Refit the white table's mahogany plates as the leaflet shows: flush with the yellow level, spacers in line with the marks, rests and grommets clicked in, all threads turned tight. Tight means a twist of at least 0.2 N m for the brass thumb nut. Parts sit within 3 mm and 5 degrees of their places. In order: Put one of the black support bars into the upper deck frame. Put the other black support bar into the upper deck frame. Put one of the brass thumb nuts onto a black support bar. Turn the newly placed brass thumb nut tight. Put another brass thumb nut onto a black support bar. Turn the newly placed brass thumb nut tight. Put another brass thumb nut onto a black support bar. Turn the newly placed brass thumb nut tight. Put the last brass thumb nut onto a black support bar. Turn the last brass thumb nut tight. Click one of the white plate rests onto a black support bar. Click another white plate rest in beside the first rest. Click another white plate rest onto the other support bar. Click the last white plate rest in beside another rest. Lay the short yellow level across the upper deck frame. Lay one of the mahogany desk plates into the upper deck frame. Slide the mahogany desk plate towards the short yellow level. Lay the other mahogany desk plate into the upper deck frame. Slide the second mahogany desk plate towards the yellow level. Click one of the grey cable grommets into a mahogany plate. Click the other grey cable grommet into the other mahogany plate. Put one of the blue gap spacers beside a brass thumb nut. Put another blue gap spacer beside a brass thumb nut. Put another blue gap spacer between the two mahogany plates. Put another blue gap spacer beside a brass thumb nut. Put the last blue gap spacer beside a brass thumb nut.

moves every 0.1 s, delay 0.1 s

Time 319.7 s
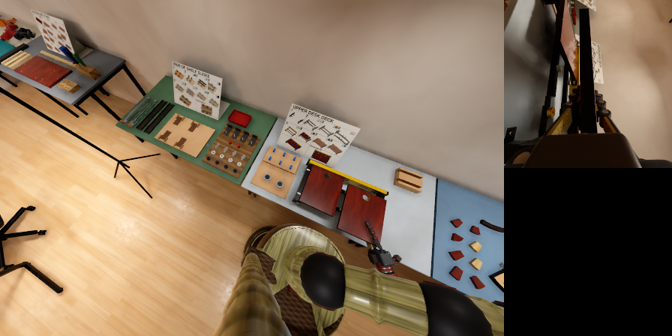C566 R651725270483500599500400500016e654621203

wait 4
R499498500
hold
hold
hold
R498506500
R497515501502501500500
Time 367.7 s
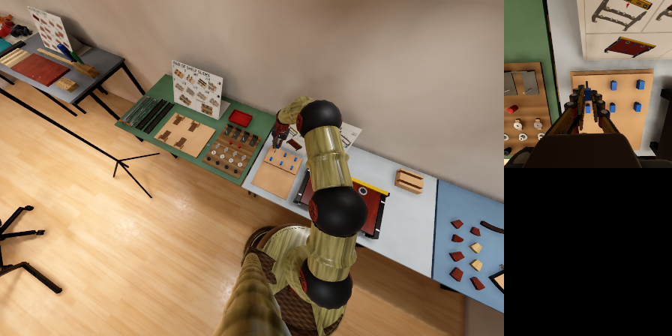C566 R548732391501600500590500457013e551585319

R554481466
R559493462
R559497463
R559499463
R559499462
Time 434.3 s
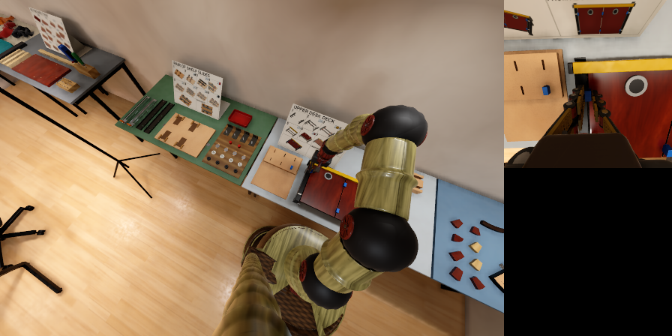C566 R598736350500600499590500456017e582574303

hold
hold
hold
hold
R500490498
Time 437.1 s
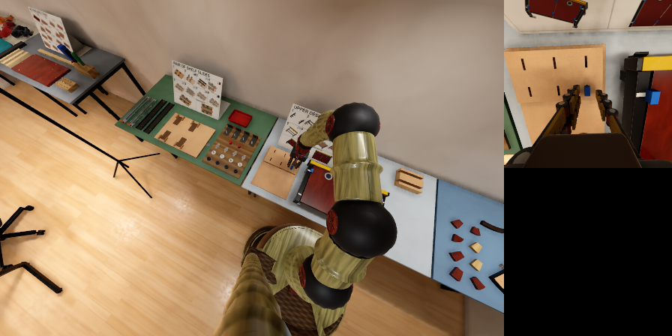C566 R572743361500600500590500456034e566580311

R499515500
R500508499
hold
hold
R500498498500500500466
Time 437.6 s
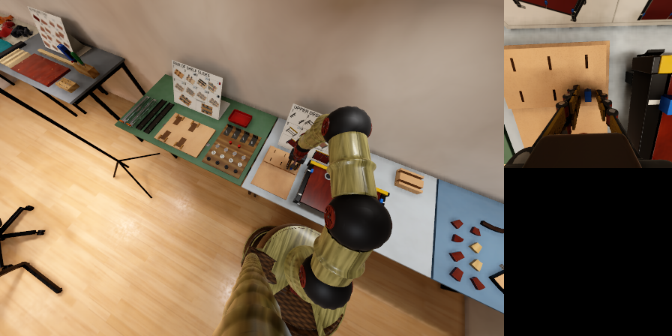C566 R571749361500600500590500456034e566586313

hold
hold
hold
hold
hold
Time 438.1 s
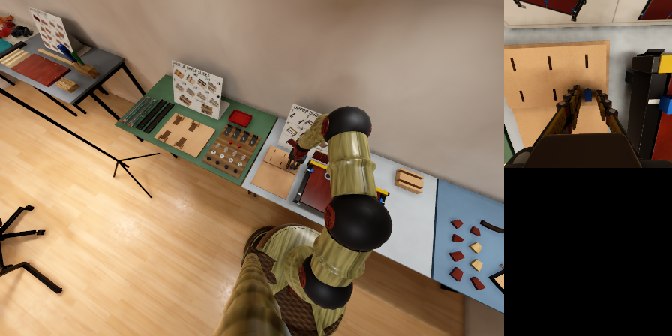C566 R571749361500600500590500456031e566586314

hold
hold
hold
hold
hold
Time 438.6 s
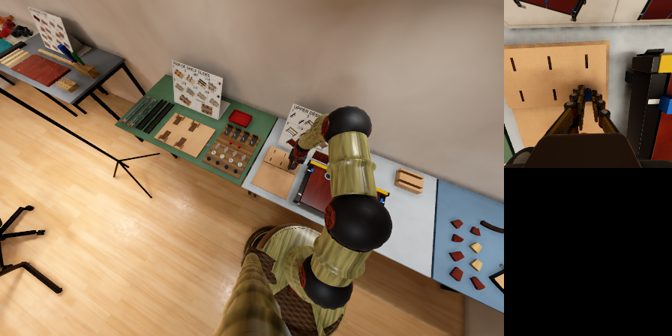C566 R571749361500600500590500456013e566586314

hold
hold
hold
R501489498
R501479498
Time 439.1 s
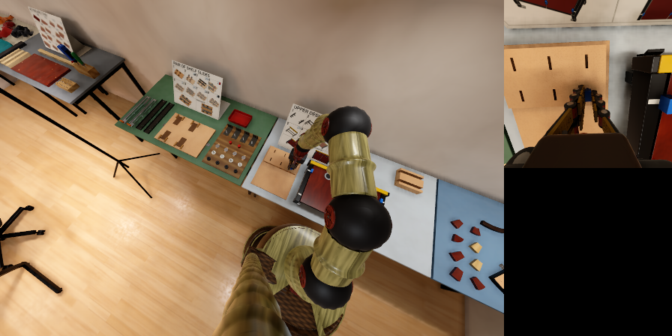C566 R571749361500600500590500456013e566586314

R501466496
R501460489
R505462471
R509472451
R511483436
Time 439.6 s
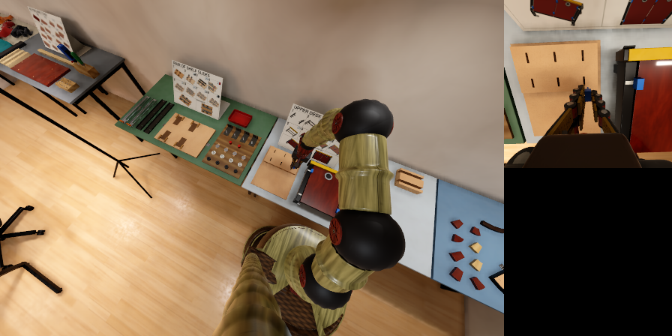C566 R573733353500600500590500456013e566572305

R511487433
R511490434
R510491438
R509493445
R507496455
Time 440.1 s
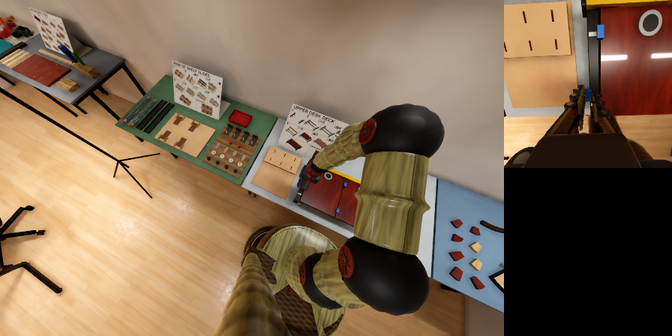C566 R577728322500600501590500456013e570560290

R505502471
R503507485
R502506495
hold
hold
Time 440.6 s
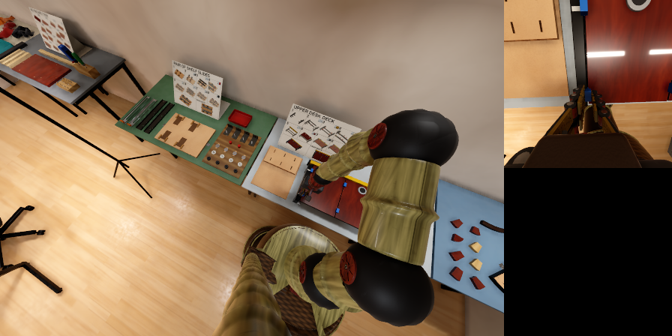C566 R579729312500600500590500456013e572559287

R500498497
hold
hold
hold
hold
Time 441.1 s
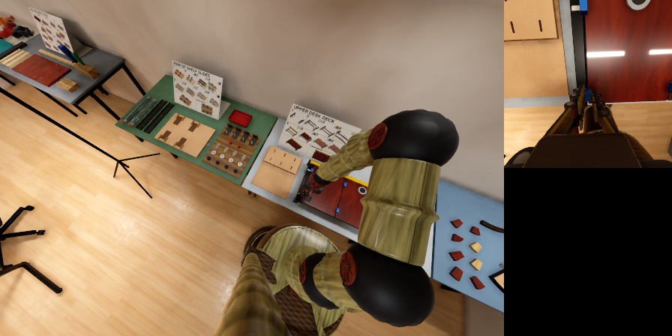C566 R579729312500600500590500456013e572559287

hold
hold
R500502499
R500505499
R500507499
R500505499
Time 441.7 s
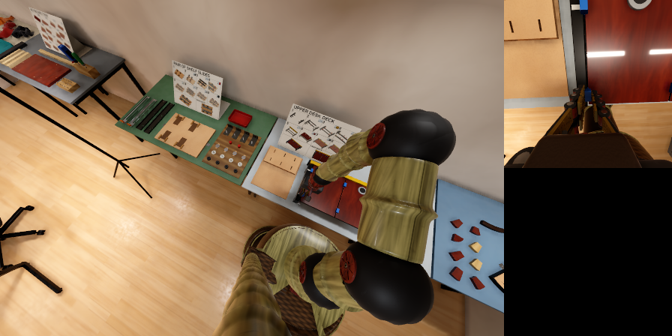C566 R579731312500600500590500456013e572560288

R500503499
hold
hold
R501505499
R501510499
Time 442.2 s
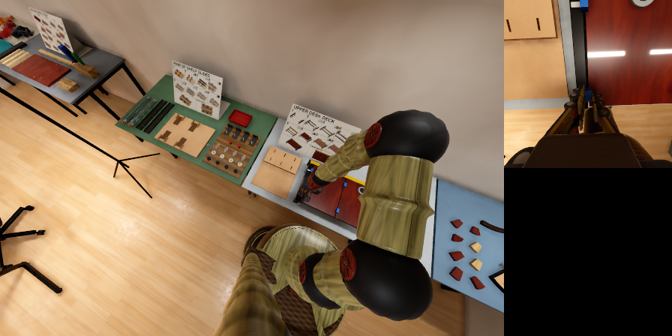C566 R579732312500600500590500456013e573561289

R500509499
hold
hold
R500501498501500500517
Re505502511
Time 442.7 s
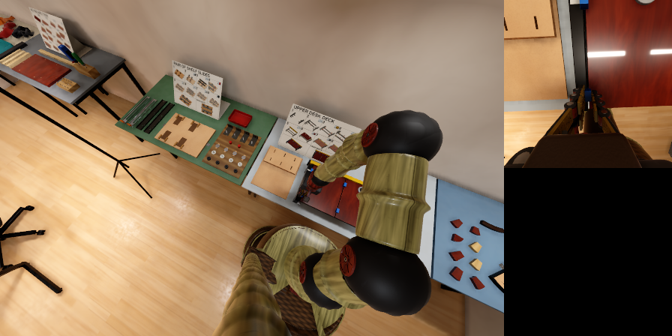C566 R579735312500600500590500456013e573563291

Re505502511
hold
R501499499500500500500
hold
hold
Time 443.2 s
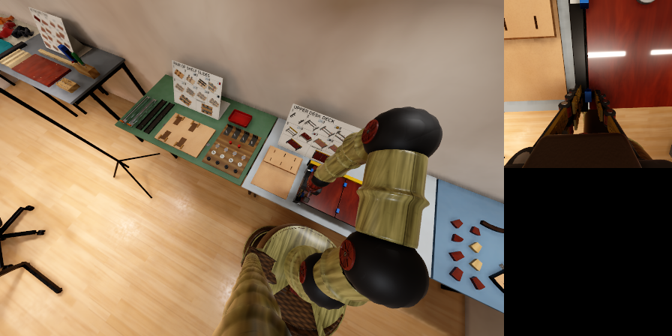C566 R579735312500600500590500456030e574563292

hold
hold
hold
R500490499
R500480499500500500540
R501468499500500500540
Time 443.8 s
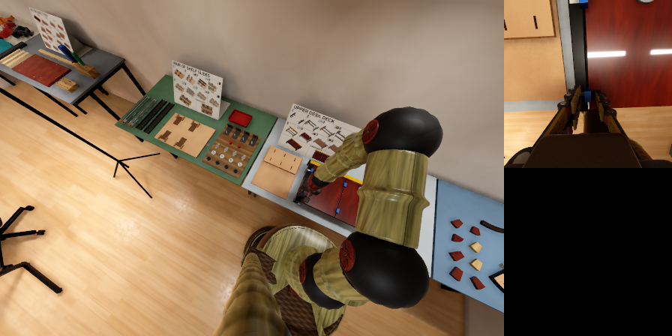C566 R579735312500600500590500456030e573563291

R506462499500500500540
R522460503500500500540
R539463506500500500540
R551467509500500500540
R555470510499500500540
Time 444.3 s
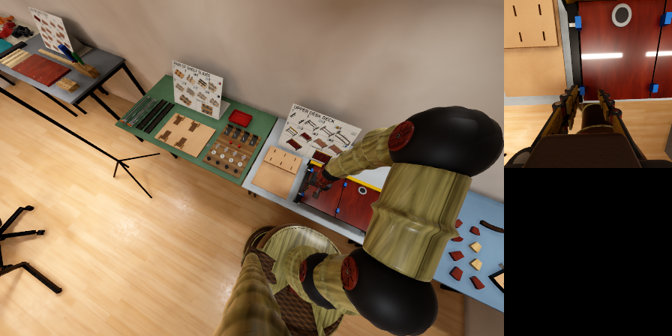C566 R587717313500600501590500456047e575549279

R556471510499500500540
R555471509500500499540
R555471508500501499540
R555471508500501499540
R555472508499500499540
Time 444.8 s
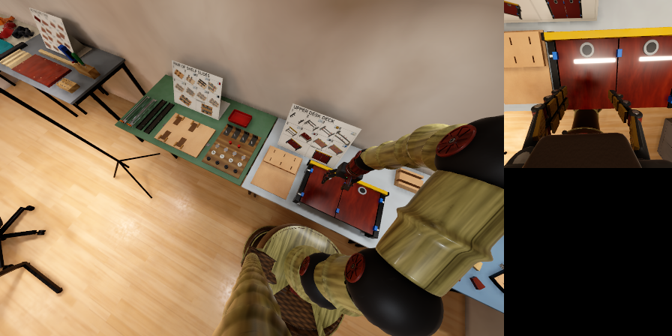C566 R613703318499600501590501456091e584544271

R553474508499500499532
R546477508
R537480506
R527485504
R518489502
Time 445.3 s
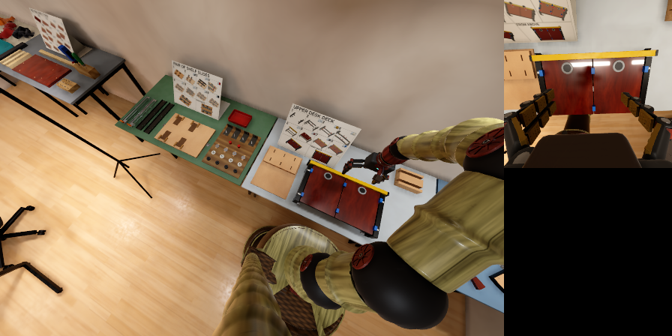C566 R637691323499600500590501456132e591544269

R509494500
hold
hold
hold
hold
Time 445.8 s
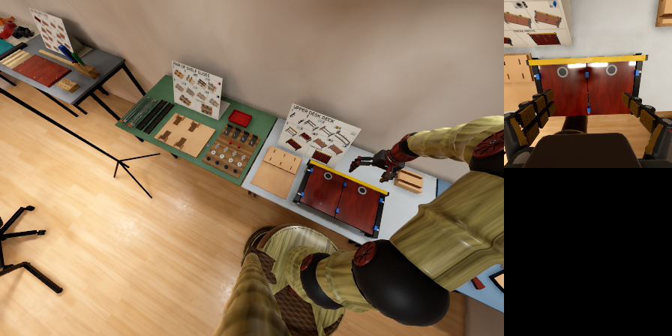C566 R643689324500600500590500456132e593544269

hold
R498498499
hold
hold
R499499500
hold
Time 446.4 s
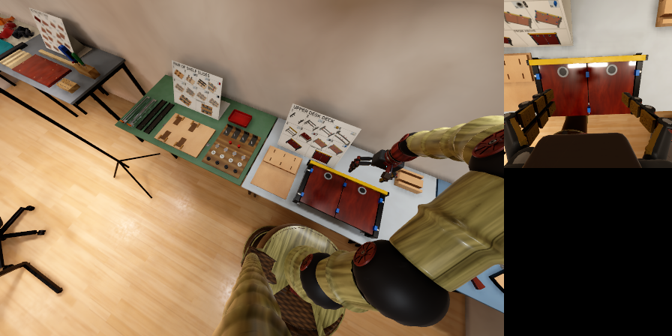C566 R642689324500600500590500456132e593544269

hold
hold
hold
hold
hold
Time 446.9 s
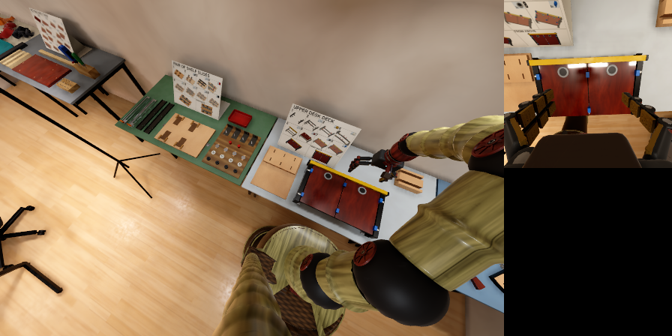C566 R642689324500600500590500456132e593544269

hold
hold
hold
hold
hold
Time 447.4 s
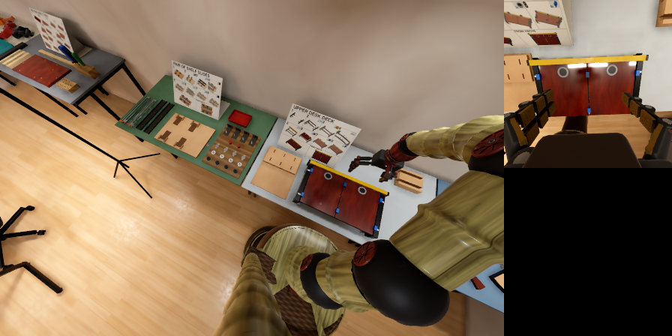C566 R642689324500600500590500456132e593544269

done
